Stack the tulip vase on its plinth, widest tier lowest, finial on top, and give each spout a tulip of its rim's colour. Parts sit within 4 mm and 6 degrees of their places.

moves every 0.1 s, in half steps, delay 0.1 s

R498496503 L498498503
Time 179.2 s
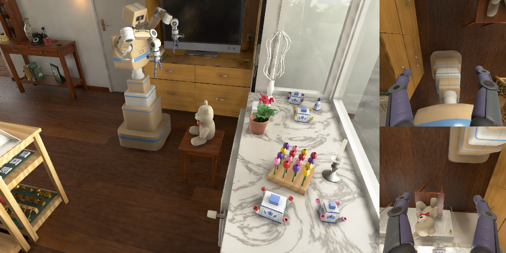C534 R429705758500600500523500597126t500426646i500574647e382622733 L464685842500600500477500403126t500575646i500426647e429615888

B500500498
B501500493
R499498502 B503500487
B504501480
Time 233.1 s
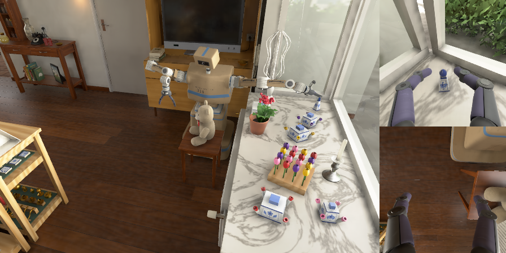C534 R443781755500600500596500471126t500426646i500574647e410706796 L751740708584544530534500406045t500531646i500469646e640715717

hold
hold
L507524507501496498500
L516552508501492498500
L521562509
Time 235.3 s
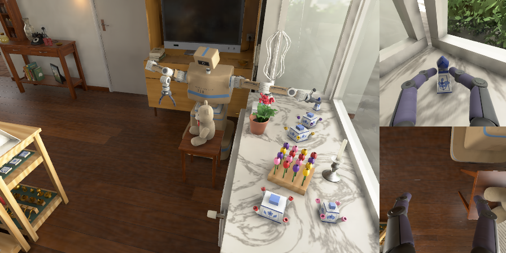C534 R443781755500600500596500471126t500426646i500574647e410706796 L757758710584544533537500407022t500520646i500481646e646726717

Lt500501500i500505500
Lt500496499i500506498
Lt500487495i500518492
Lt500479491i500528486
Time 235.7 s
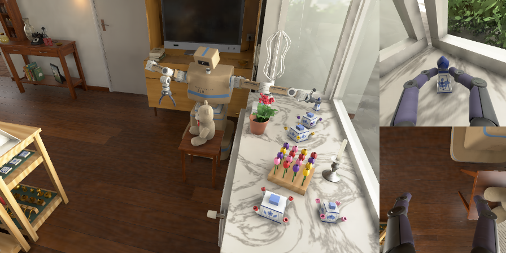C534 R443781755500600500596500471126t500426646i500574647e410706796 L757758710584544534537500407019t500519646i500484647e646726717

Lt500477489i500530483
Li500531484
Lt500478490i500531483
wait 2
L497480501
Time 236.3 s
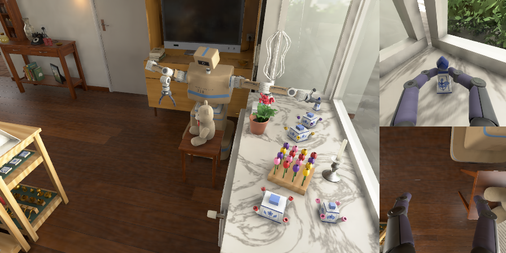C534 R443781755500600500596500471126t500426646i500574647e410706796 L757758710584544533537500407016t500517645i500485646e646726717

L494462498498502499500
L481452490498508499500
L462454477500516500500
L443450463500526500500
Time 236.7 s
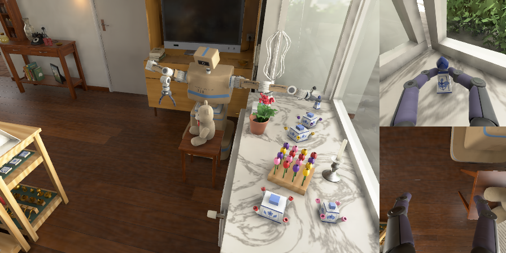C534 R443781755500600500596500471126t500426646i500574647e410706796 L756752709584544531535500406016t500517645i500485646e644723717

L429444451500534500500e408452476
L421440446500538500500e404448485
L419440444500538500500
L420442443500538500500
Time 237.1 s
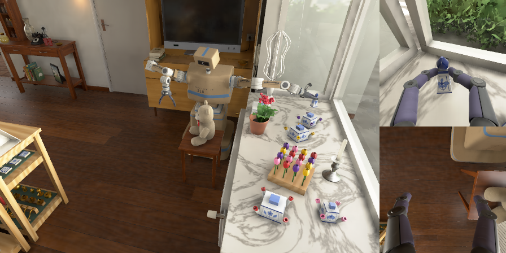C534 R443781755500600500596500471126t500426646i500574647e410706796 L742742698589543511512500401016t500517645i500485646e626713712

L422442444500538500500
L429446451500534500500
L438450459500528500500
L455462470499520502500
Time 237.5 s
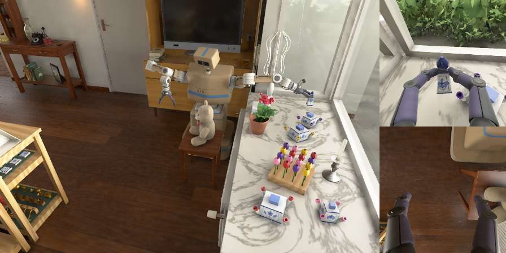C534 R443781755500600500596500471126t500426646i500574647e410706796 L726730686589543487485500401016t500517645i500485646e610704713

L468470479499514502500
L483482489500508500500
hold
hold
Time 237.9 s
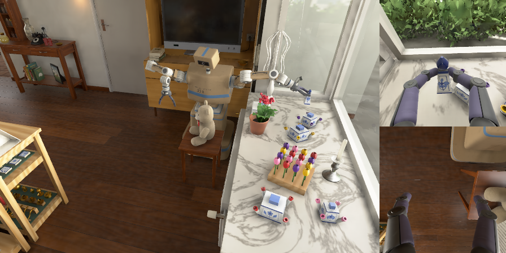C534 R443781755500600500596500471126t500426646i500574647e410706796 L719725680587543477474500403016t500517645i500485646e605701716

hold
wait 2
L502498501
hold
hold
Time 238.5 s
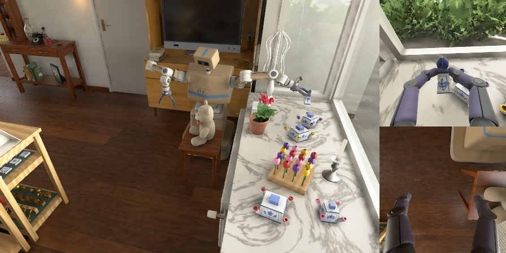C534 R443781755500600500596500471126t500426646i500574647e410706796 L719725680587543477474500403016t500517645i500485646e605701715

hold
R501494503 L499492504
R501488503e503488499 L499484504e501496498
R499476502e503476499 L499474504497500501500e501492496
R499466502e504466501 L501464506e503486495
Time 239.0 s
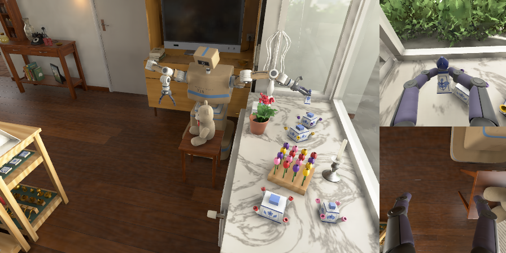C534 R443780755500600500596500471126t500426646i500574647e411705797 L719723680587543476474500403016t500517645i500485646e605700716

R501458503e506462499 L499456504e504480498
R501450503499500502500e507458500 L501450503e506474499
R501446503e506456502 L499446502e506470502
R502450501e506456502 L501450503e505468503
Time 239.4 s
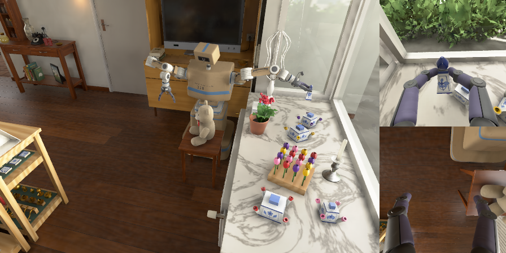C534 R443770755499600500596500471126t500426646i500574647e412697798 L719714680587543476474499403016t500517645i500485646e606695715

R499462502e504464498 L499460502e503472502
R499460502e503462499 L499456502e503470502
R501460503e503462499 L498458503e502470501
R501458503e506460499 L501456503e503468502
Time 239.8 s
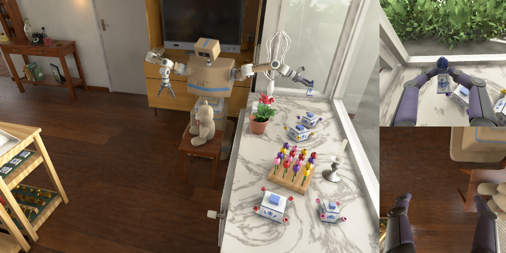C534 R443761755499600500596500471126t500426646i500574647e413688798 L719705681587543476474499403016t500517645i500485646e607688716

R499460502e506462499 L501458503e503470502
R500458500e504462501 L499458502e503470502
R500462500e504464498 L499462502e502472501
R501464503e503464499 L499462502e503470502
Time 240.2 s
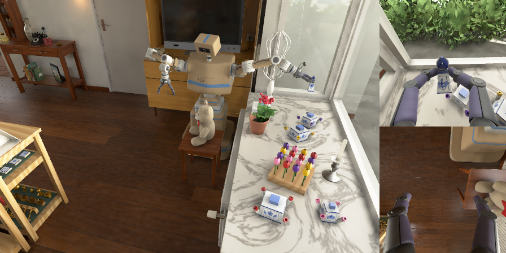C534 R443753755500600500596500471126t500426646i500574647e414680799 L719697680587543476474499403016t500517645i500485646e608681717

R501462503e503464499 L499460502e503470502
R499460502e503462499 L498458503e503470502
R499462502e504464498 L499460504e503470499
R499460502e504460498 L499458502e503468502
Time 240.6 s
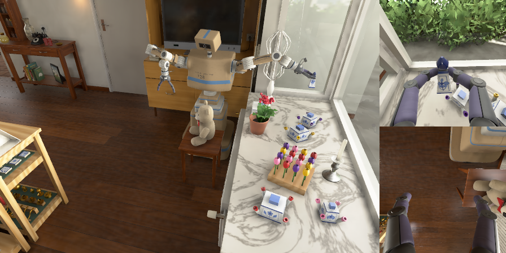C534 R443745755499600500596500471126t500426646i500574647e414672799 L719689681587543476474499403016t500517645i500485646e609675718

R501458503e504460498 L499456502e503468502
R501456503e506458499 L499454502e505466503
R501458503e504460498 L499456502e503466502
R501458503e504460498 L499456502e503466502
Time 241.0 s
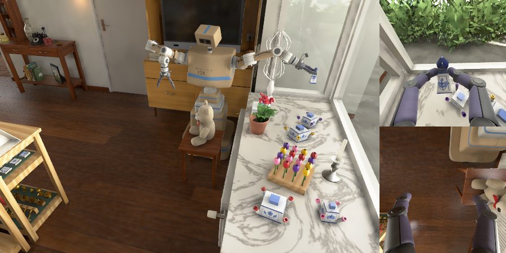C534 R443737755499600500596501471126t500426646i500574647e415663800 L719680680587543476474499403016t500517645i500485646e610667718

R499460502e504460498 L499458502e504468501
R499460502501500498500e504462498 L499458502e504470501
R499462502e502462497 L499460502e503472499
R501470503e502464494 L499470502e502476497
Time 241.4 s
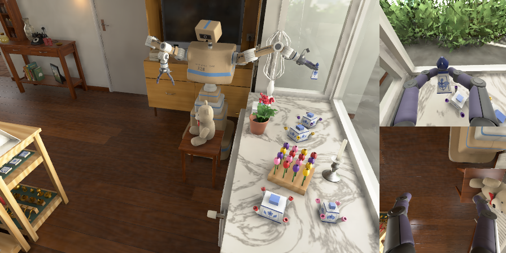C534 R443729754500600500596500471126t500426646i500574647e416655800 L719672680587543476474499403016t500517645i500485646e611660719

R501480503e502474494 L499478502e502486497
Le502500497
hold
L499494504501500498500
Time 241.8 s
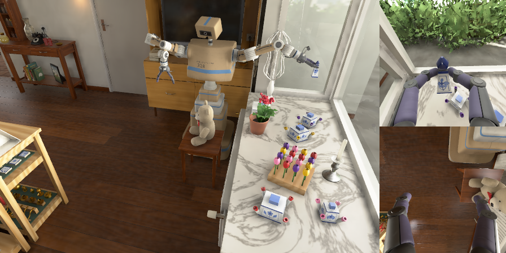C534 R443726755500600500596500471126t500426646i500574647e416650800 L719670680587543476474499403016t500517645i500485646e611657718

hold
L499494504500500500500
hold
B500496500
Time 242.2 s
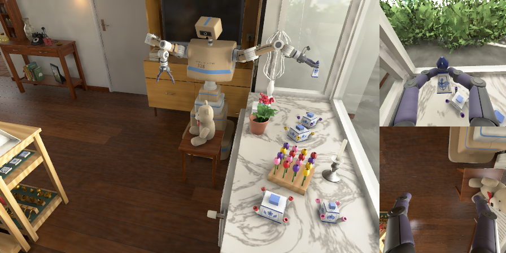C534 R443726755500600500596500471126t500426646i500574647e416650800 L719669680587543476474500403016t500517645i500485646e611657718

B500488500
B500479501
B500471501
B500464501
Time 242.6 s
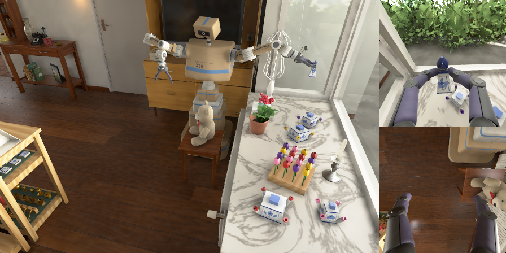C534 R437726756500600500596500472126t500426646i500574647e411650801 L713669682587543477474500403016t500517645i500485646e606657720

B500456501
B501449501
B501442501
R496498502 B500437501
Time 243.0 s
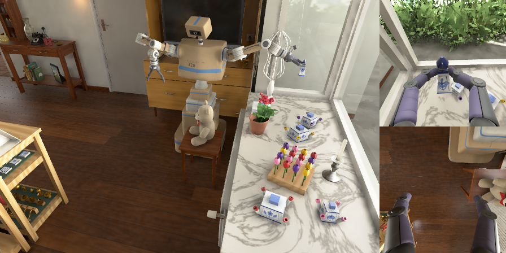C534 R419726761500600500596500472126t500426646i500574647e394650806 L695670688587543477474499403016t500517645i500485646e590657725

B500434501
L499496504 B500431501
B500429501
B501427502
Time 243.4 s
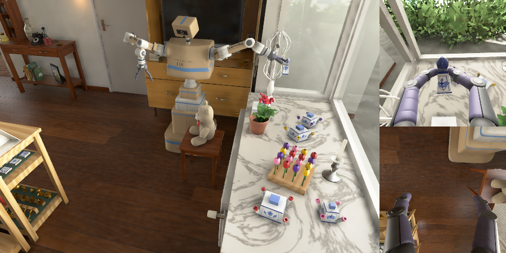C534 R392726769500600500596500472126t500426646i500574647e367650813 L668670696587543477475500403016t500517645i500485646e563657733

B501428502
B500430501
B500431501
B500433501
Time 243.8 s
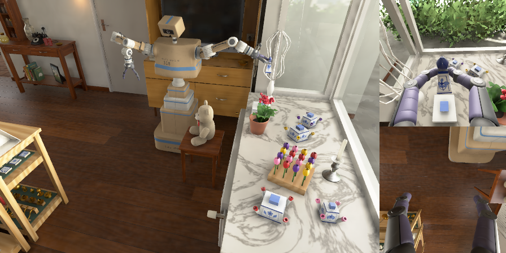C534 R363726777500600500596500472126t500426646i500574647e338650821 L639669705587543477475500403016t500517645i500485646e535657741

B500438501
B501444501
B501449501
B500456501
